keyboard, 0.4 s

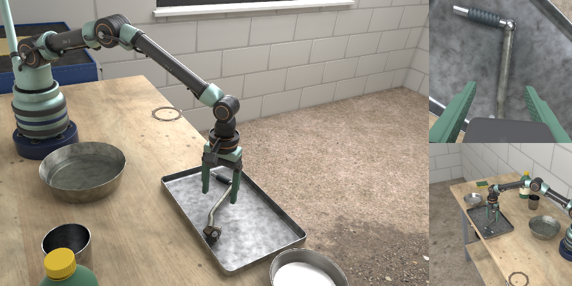R 50 577 680, 1 100 0, 90 -1 -44, 65. Camera 619, 4 54 84, 100 -7 0

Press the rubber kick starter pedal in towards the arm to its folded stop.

> d22 r2 w80 e11 z12
